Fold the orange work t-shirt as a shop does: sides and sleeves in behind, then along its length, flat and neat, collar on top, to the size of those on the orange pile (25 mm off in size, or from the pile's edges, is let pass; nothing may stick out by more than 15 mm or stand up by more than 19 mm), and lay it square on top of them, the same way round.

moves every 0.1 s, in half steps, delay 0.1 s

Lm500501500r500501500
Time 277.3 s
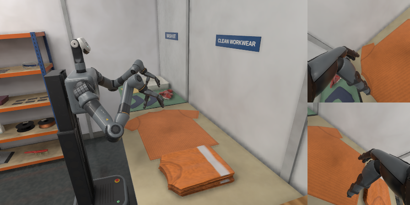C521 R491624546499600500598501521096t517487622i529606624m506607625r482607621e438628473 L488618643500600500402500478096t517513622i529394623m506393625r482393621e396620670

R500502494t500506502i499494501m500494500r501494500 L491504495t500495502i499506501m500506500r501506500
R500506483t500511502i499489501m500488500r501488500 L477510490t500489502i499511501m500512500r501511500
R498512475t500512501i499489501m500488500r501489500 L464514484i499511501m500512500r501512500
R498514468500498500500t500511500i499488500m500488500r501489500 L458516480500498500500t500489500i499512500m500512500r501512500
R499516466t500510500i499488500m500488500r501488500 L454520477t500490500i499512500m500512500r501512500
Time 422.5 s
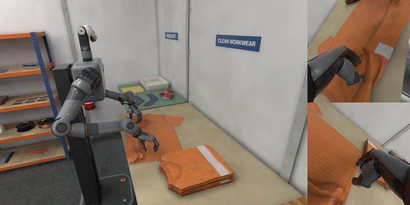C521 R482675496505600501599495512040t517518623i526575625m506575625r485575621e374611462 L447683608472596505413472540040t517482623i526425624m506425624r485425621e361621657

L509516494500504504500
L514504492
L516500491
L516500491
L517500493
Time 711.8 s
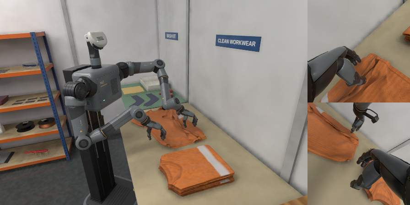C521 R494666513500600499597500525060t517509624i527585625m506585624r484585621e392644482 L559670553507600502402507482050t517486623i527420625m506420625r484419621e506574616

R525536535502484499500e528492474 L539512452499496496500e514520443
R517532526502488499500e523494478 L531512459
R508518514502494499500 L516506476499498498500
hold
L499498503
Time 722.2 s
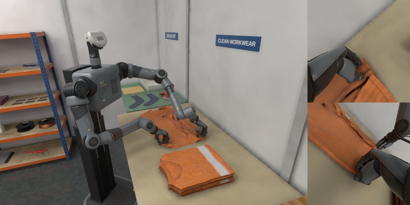C521 R501691536504600503586495551012t517532624i525561625m506559625r486559621e401643479 L574688548490599497405490470022t517473624i525434625m506434625r486434621e507587601

Rt500505500i500495500m500495500r500495500 Li500499499
Rt500505500i500495500m500495500r500495500
R502502499501500502500t500505500i499494500m500495500r500494500
Rt500505500i499494500m500494500r501494500
Rt500506499i499493499m500494499r500495500
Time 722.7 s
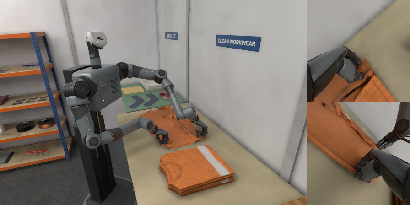C521 R501691536503600502586496551000t516536624i524554626m506552625r487551621e402642479 L574688548490599497405490470022t517473624i525434624m506434625r486434621e507587601

Rt500507499i499494498m500495499
R497502499t501508498m500497498 Li500500501
Rt502515495i499492497m500495497
R500502500t503522492i499488495m500492496
Rt503522492i499487495
Ri499487495
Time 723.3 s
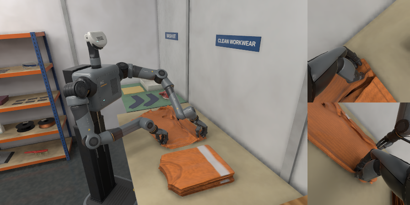C521 R501691536503600502586496551000t516537624i524552625m506551626r487548621e402642479 L574688548490599497405490470022t517473624i525434625m506434625r486434621e507587601

hold
hold
R497494499498502501500
R497484497
R495476498500504500500 Lm500500501
R493472499500506500500 Lm500500501
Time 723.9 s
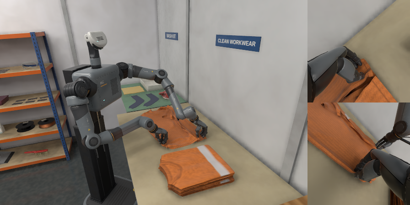C521 R501688535503600501587497550000t515537624i524551625m506551626r487548621e402643479 L575688548490599497405490470022t517473624i525434625m506434625r486434621e507587601

R488472496499506503500 Li500499500m500499500
R485472495499506503500 Lm500500499
R482472492501508502500
R478472489501508502500
R475476486498506501500 Li500499500
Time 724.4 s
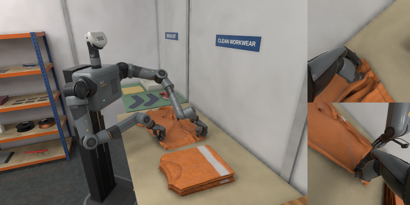C521 R496681534502600502590498544000t515537624i524551625m506551626r487548621e398643479 L575688548490599497405490470022t517473624i525434625m506434624r486434621e507587601

R473480487498506501500 Lm500499501
R470484489499506503500
R470488489499506503500
R471492488499506503500
R476494488498506501500
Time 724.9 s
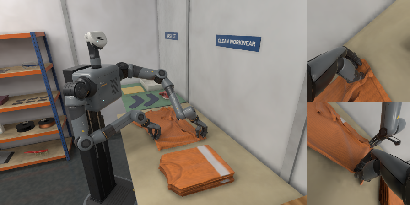C521 R488676530501600500593499538000t515537624i524551625m506551626r487548621e390644478 L574688548490599497405490470022t517473624i525434625m506434625r486434621e507587601

R478498489498506501500
R481498490499504503500
hold
R497500499t504522492
Li500499500m500499500
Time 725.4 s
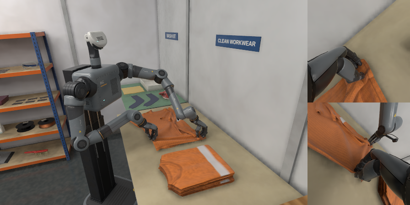C521 R484675529500600500594501535000t515538624i524551625m506551626r487548621e386643478 L575688548490599497405490470022t517473624i525434624m506434625r486434621e507587601

hold
Ri499487495
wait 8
Li500498501
L497500499502500499500t500504500i501494501m500495500r500496500
L497494499504500494500t500508500i501489500m500490500r499492500
L496488500504500488500i501488500m500490500
L495482498505498485500i500495500m500496500
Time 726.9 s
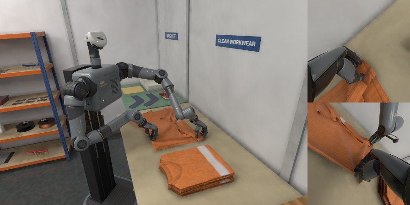C521 R484675529499600499594501535000t515537624i524551625m506551626r487548621e386643478 L574687548495600499405495470038t516479624i526424625m506425625r485427621e507586601

L492480497506498483500i500501500m500501500
L488478496505498481500i500503500
L485480495507498480500
L482482492509498479500
L477484492508498477500
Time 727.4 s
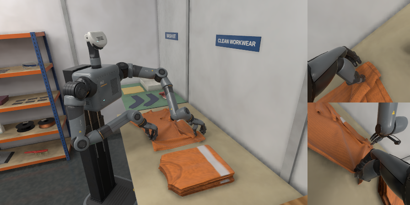C521 R484675529499600499594501535000t515537624i524551625m506551626r487548621e386643478 L572681547511599505406512468038t516481624i526425625m506426624r485426621e507585603

L475488491508498477500
L473492492508498477500
L472498490507498480500e500510483
L475504491507500480500e498514479
L479510491507500480500e496520478
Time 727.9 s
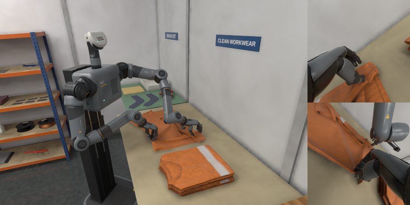C521 R484675529499600499594501535000t515537624i524551625m506551626r487548621e386644478 L565679545531594512411533468038t516481624i526426625m506426624r485426621e507587600

L485514495506498483500
L488516498506498487500
L493514499504498490500
hold
L500502500501500497500
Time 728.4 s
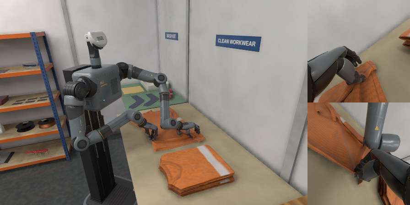C521 R484675529499600499594501535000t515537624i524551625m506551626r487548621e386643478 L563682544543589517417546469038t516481624i526426625m506426624r485426621e505593595

hold
hold
L491504493498500501500
L481508486
L483512483
